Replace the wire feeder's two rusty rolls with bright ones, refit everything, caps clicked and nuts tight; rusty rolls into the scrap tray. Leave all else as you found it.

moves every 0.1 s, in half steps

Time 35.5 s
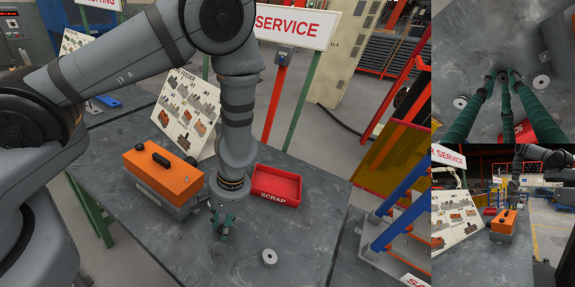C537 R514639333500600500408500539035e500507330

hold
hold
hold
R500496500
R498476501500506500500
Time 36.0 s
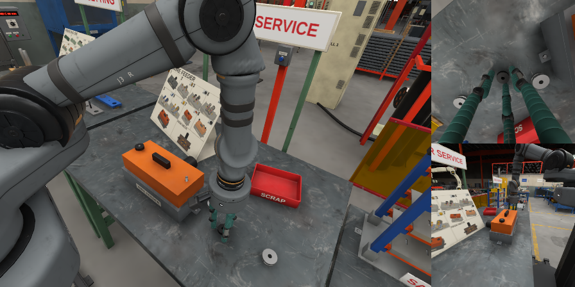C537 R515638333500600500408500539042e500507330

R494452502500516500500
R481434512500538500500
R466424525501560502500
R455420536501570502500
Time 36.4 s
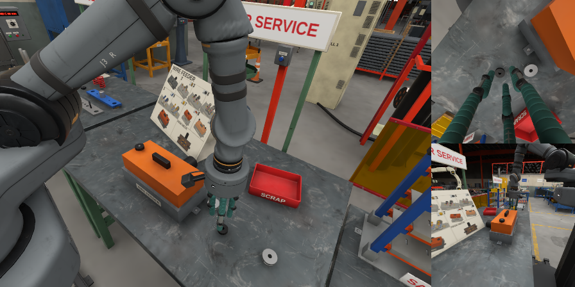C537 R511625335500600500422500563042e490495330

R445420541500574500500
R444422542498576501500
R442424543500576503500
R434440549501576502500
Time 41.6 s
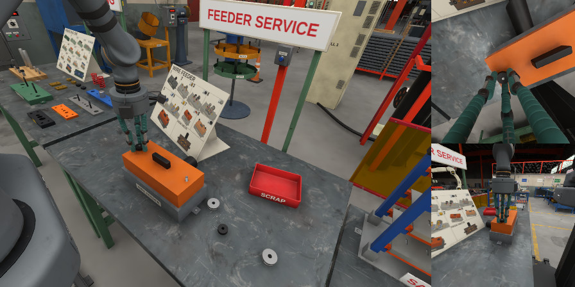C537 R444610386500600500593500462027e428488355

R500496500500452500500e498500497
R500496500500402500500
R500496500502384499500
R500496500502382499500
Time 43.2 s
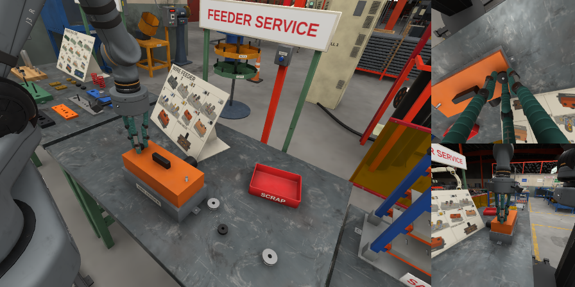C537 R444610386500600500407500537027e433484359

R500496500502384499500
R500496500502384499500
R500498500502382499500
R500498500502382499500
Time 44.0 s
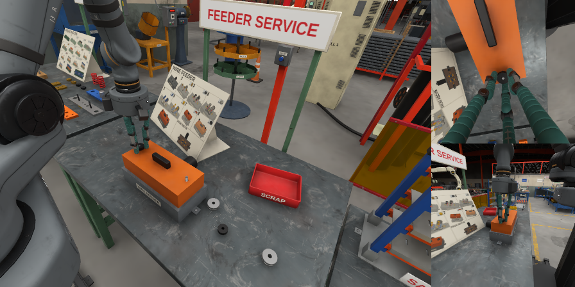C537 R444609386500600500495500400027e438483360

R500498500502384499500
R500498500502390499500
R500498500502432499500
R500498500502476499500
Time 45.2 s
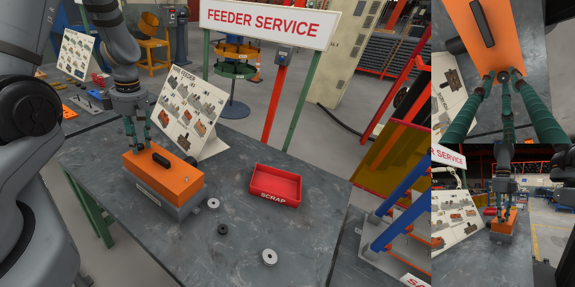C537 R444609386500600500466500406038e437483359

R500500500500618500500
R500500500500618500500
R500500500500618500500
R500500500500616500500
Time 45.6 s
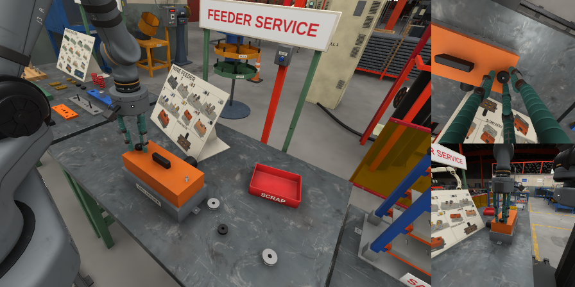C537 R444609386500600500405500468038e435483359

R500498500500616500500
R500498500500618500500
R500500500500618500500e484506492
R500500500500618500500
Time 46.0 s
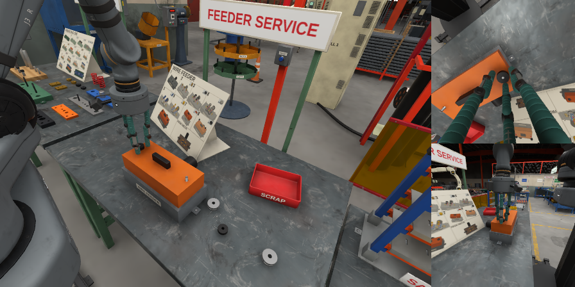C537 R444609386500600500416500554038e433485358

R499500498500616500500
R500500500500616500500
R501500502500618500500
R500500500500618500500
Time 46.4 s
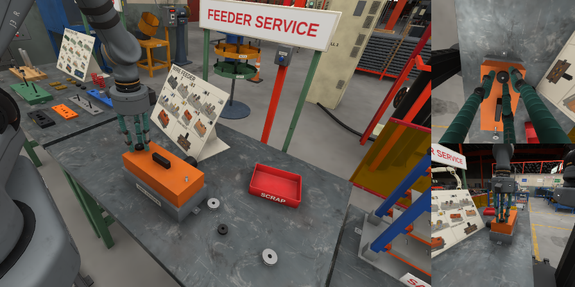C537 R444609386499600500490500599038e431486357

R500500500500616500500
R500500500500618500500
R500500500500618500500
R500500500500616500500
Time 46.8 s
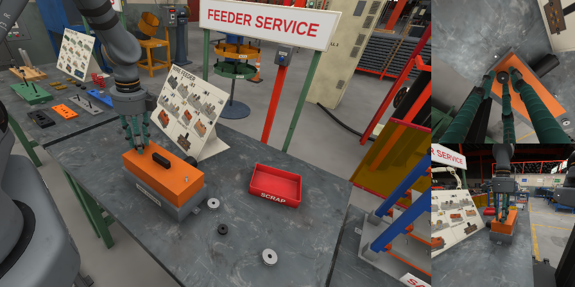C537 R444609386499600500571501570038e429487356

R500500500500616500500
R500500500500602500481
R499500498499518498500
R500500500499430498500
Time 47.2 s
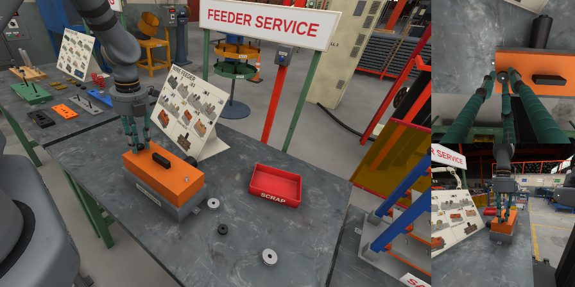C537 R444609386500600500598500520030e428487355

R501500502500390500500e503496500
R500500500500380500500
R500500500502380499500
R500500500502382499500
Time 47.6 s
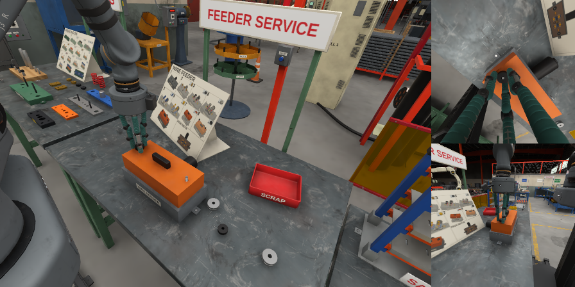C537 R444609386500600500548500588028e429486356

R500500500500384500500
R500500500499382498500
R500500500499382498500
R500500500500382500500
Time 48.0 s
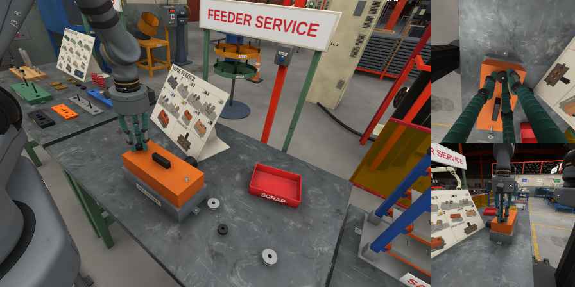C537 R444609386500600500462500592027e431485357

R500500500500382500500
R500500500502382499500
R500500500502382499500
R500500500502382499500
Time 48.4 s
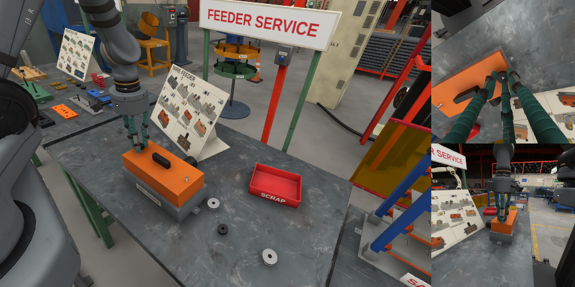C537 R444609386500600500404500527027e434484358

R500500500500382497500
R500500500500384497500e501498502
R500500500500384500500
R500500500500382500500
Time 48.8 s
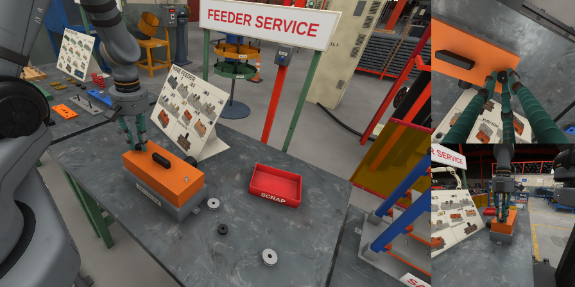C537 R444609386500600500412500452027e435483359

R500500500500382500500
R500500500500382497500
R500500500500382497500
R500500500502382499500
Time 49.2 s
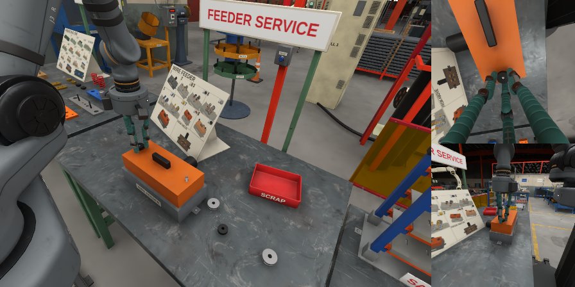C537 R444609386500600500494500400027e438482359

R500500500502382499500
R500500500502390499500
R500500500502432499500e497500502
hold
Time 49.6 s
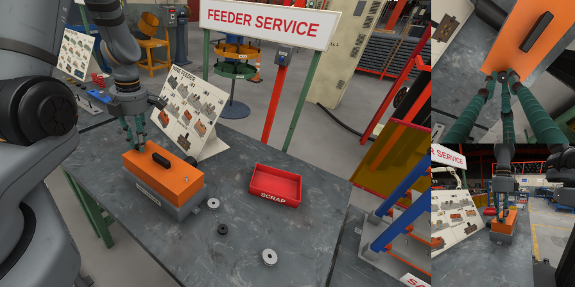C537 R444609386499600500563500422027e439482359

hold
R500500500500500500500
hold
hold
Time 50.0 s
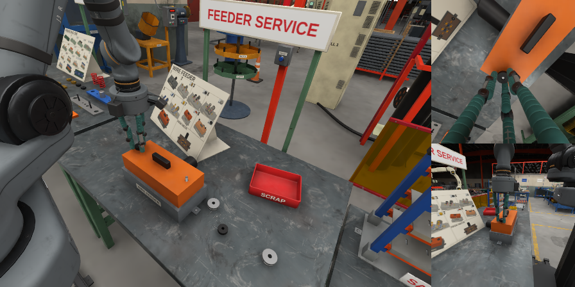C537 R444609386499600500564500423027e439482360

hold
hold
R500502500
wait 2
R500502500500550500510
R500502500500600500500
R500502500500616500500
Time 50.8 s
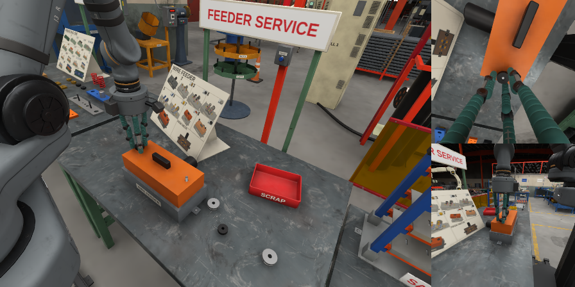C537 R444609386499600500532500405035e438482360

R500500500500618500500
R500500500500618500500
R500500500500618500500
R500500500500618500500
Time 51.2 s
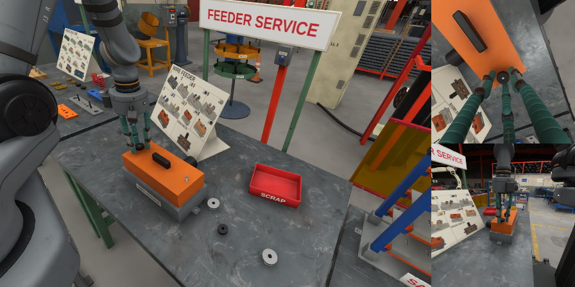C537 R444609386500600500446500416038e436483359

R500500500500616500500
R500500500500618500500
R500500500500618500500
R500500500500618500500
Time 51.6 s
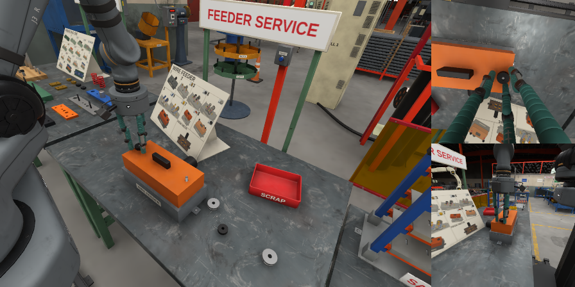C537 R444609386500600500401500490038e434484359

R500500500501618502500
R500500500501616502500e487506490
R500498500500616500500
R498498501500618500500
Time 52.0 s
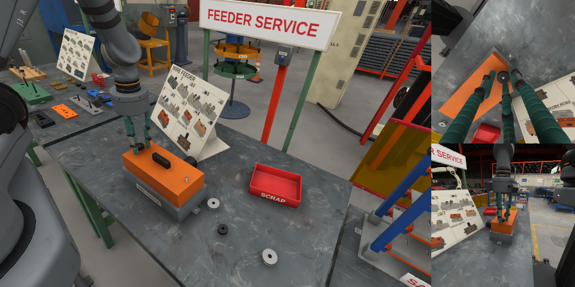C537 R444609386499600500430499571038e432485357

R500500500500618500500
R503502500500616500500
R500500500500616500500
R498500501500616500500
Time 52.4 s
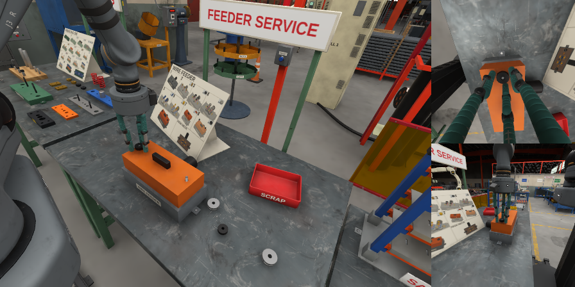C537 R444609386500600500512500599038e430486356

R500500500500618500500
R500500500500618500500
R500500500500618500500
R500500500500618500500
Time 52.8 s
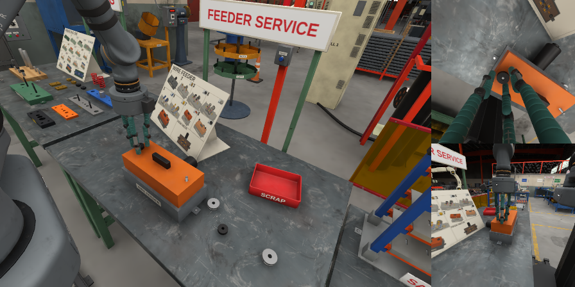C537 R444609386500600500585500553038e429487355

R500500500500602500481
R500500500500518500500
R500498500500428500500
R500500500500390500500
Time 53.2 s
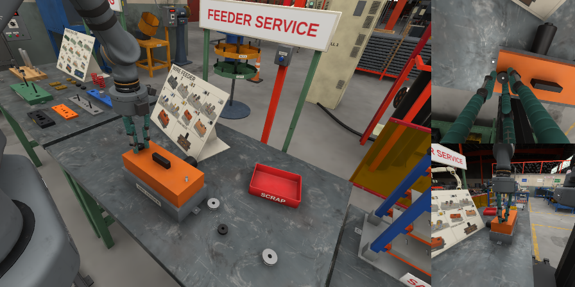C537 R444609386500600500592500539030e429487355

R500500500500382500500
R500500500502380499500e503496500
R500500500502382499500
R500500500499384498500
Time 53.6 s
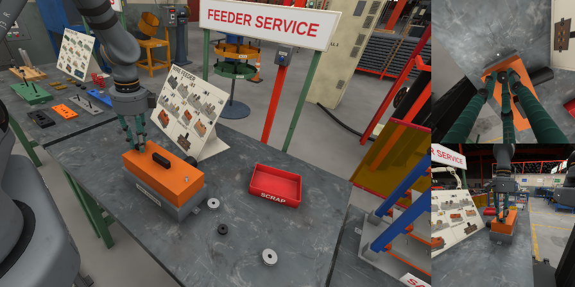C537 R444609386500600501527500596028e430486356

R500500500499382498500
R500500500500382500500
R500500500500382500500
R500500500499382498500
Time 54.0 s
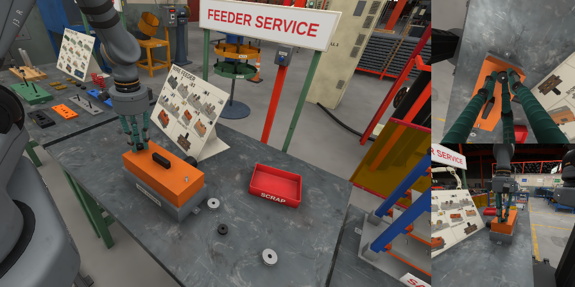C537 R444609386500600500442500581028e432485357

R500500500502382499500
R500500500502384499500
R500500500499382498500
R500500500499382498500
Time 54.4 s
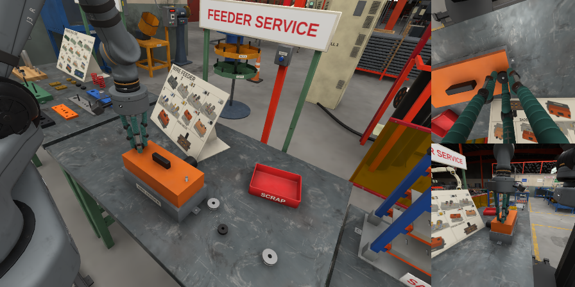C537 R444609386500600500400500505028e434484358

R500500500500382500500
R500500500500382500500e504498502
R500500500500382497500
R500500500500384497500
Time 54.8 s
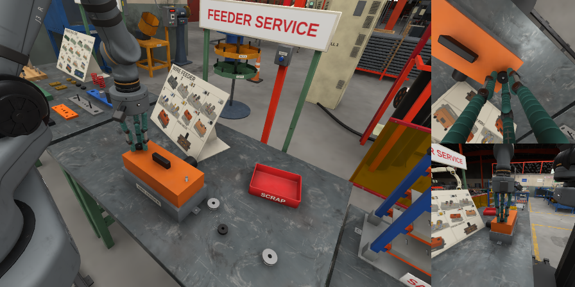C537 R444609386500600500434500425028e435483359

R500500500500382500500
R500500500500382500500
R500500500499382498500
R500500500499382498500
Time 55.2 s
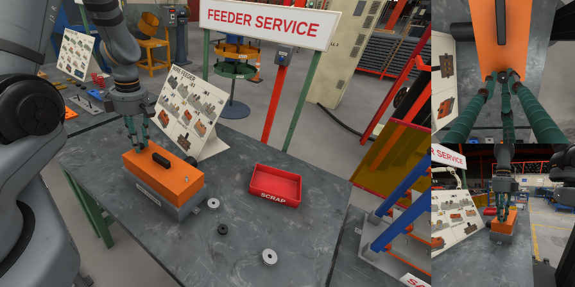C537 R444609386500600500517500401028e438482360

R500500500502392499500
R500500500502432499500
hold
hold
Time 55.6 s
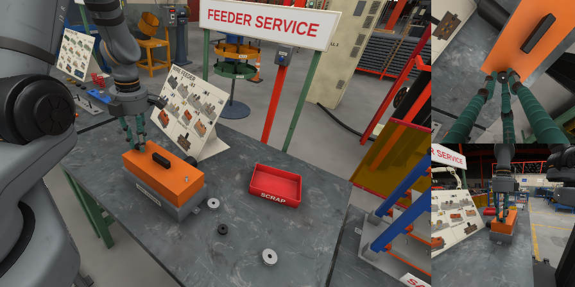C537 R444609386500600500564500423028e439482360

R500500500500500500500
hold
hold
R500500500500550500510
R500500500500600500500
